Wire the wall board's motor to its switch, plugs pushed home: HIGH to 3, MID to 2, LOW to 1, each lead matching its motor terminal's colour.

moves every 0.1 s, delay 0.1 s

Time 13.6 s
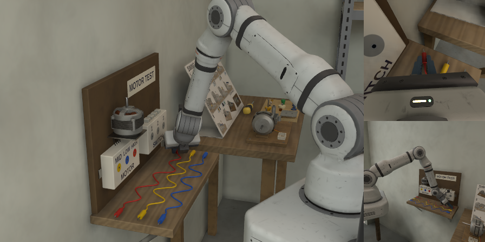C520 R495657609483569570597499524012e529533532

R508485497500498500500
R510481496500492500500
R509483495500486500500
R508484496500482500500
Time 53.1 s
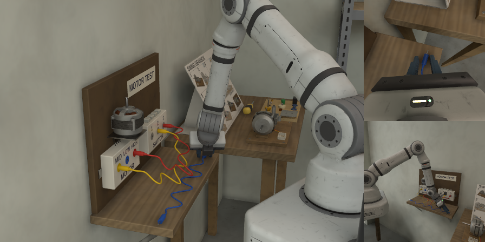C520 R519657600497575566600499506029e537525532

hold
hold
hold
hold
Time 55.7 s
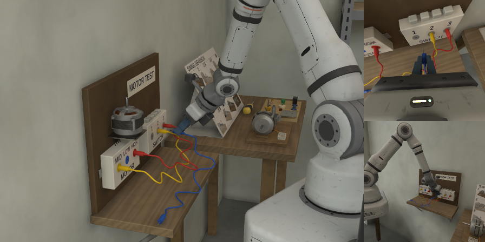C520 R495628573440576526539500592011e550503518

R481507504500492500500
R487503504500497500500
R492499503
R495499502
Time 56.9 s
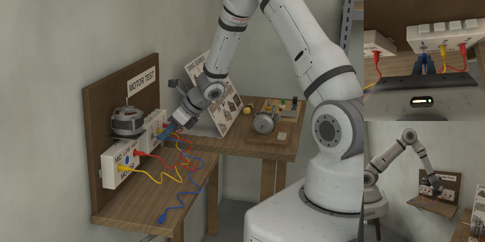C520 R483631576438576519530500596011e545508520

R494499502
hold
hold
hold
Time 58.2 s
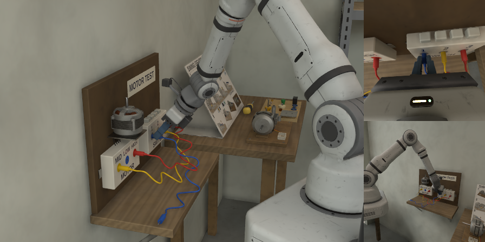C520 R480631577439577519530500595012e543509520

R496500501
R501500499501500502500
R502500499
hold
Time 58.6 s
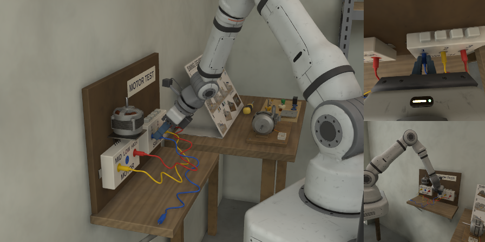C520 R480631577438576520530499595012e543509520

hold
R501499499500500500510
R500499500
hold
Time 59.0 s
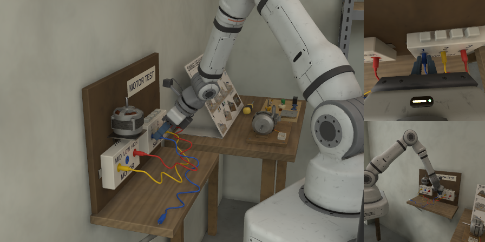C520 R480631577437575520530499595022e543509520

hold
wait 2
R506493495500500500507
R511486487500499500500
R513481472500493501500
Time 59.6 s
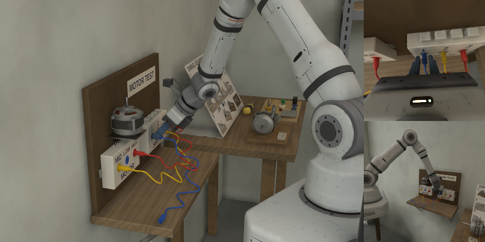C520 R481629576438576520530499595022e545506518

R511482458500486501500
R508487449500481502500
R505491445500480502500
R502495443500479502500
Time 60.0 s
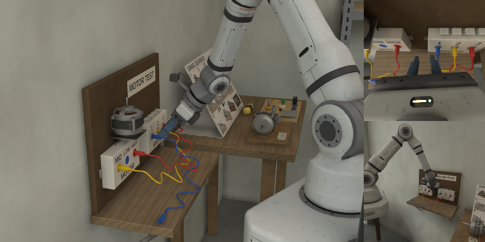C520 R485623559433574508511499599029e550499511

R499497443500479502500
R499500443500479502500
R499501443499479502500
R499502443499479502500
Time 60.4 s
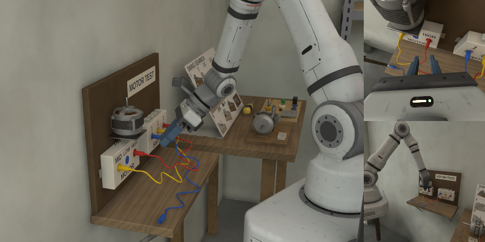C520 R485622537432572489483499599029e549496506

R498504444499479502500
R499507444499479502500
R500512446498479502500
R501520450498480502500
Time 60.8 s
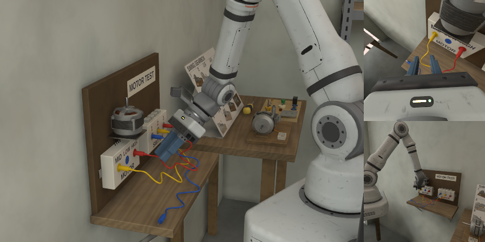C520 R485624514436570469456499590029e544497504

R502529456498480502500
R503539468498480502500
R505545481498480501500
R507541498499483501500
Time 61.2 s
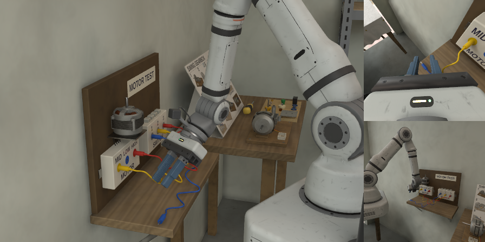C520 R486636498445567451433500574029e532509511

R506531509499486501500
R505520512499491501500
R503513509500495500500
R501507505
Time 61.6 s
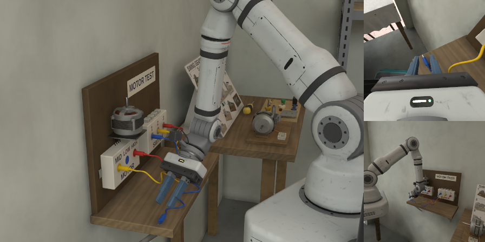C520 R488648501454566440421500561029e528519520

R501504503
hold
hold
hold
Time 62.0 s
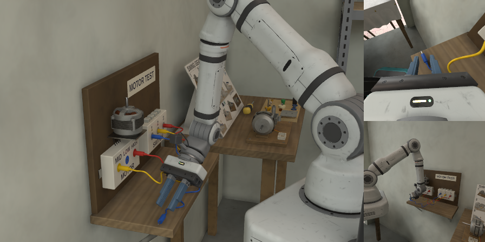C520 R489650502454566440420500561029e528520520

R499504499
R497510497
R497513496
R497513496
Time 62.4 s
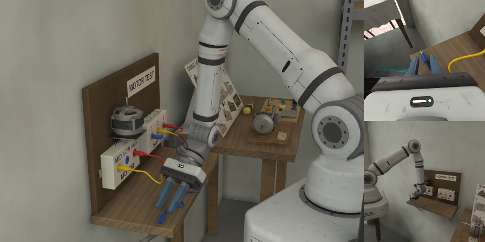C520 R488653501455566441420500561029e526522521

R497510497
R498508497
R499505498
hold
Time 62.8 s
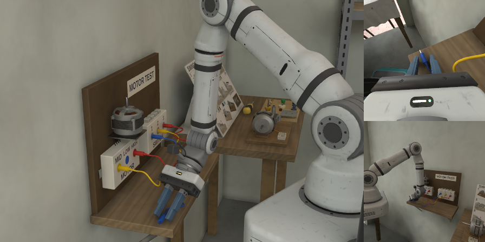C520 R487656500454566441421500561029e524525522

hold
R500501500500500500471
hold
hold
hold
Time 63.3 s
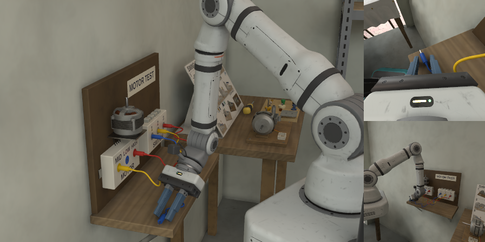C520 R487656500454566440421499561021e524525522

hold
hold
hold
hold
R498492500
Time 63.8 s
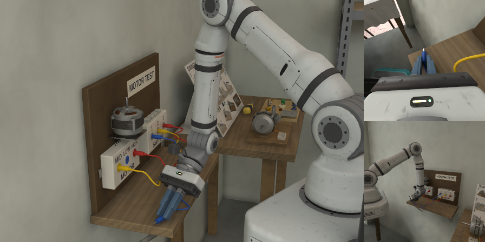C520 R487656500454566440421499561012e524525522

R497482500500502500500
R495473501500508500500
R495469503500515500500
R495468504499519500500
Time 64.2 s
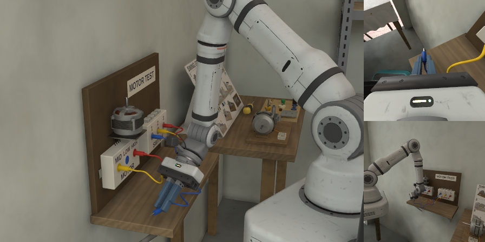C520 R485647501448566446427500569012e528517517

R495468504500520500500
R495468504500520500500
R495468505500520500500
R496469508500520501500
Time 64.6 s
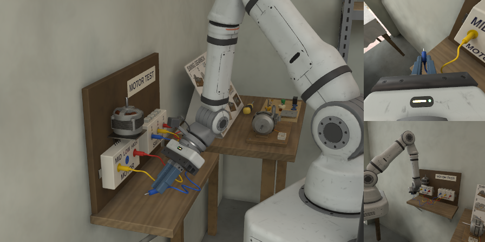C520 R483634503436566462449500586012e535505508

R496471512500520501500
R497474518500520500500
R497479523500520500500
R499487528500520500500
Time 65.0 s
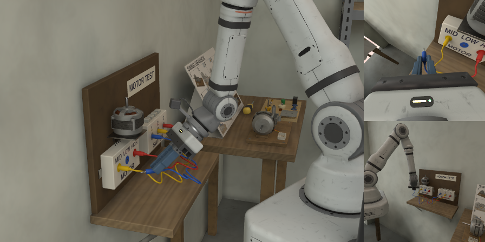C520 R482625508428566479471500596012e541497502

R500495532500520501500
R501501533500520500500
R500505532500520500500
R497512527500520500500
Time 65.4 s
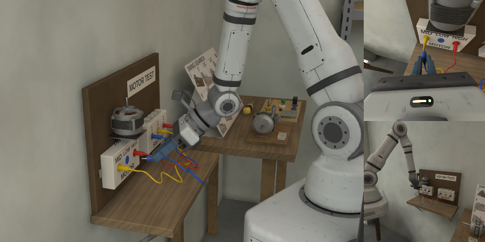C520 R482623522425566502502500600012e544495500

R493518521500520500500
R486518515501518500500
R481513510501515500500
R483506506500509500500
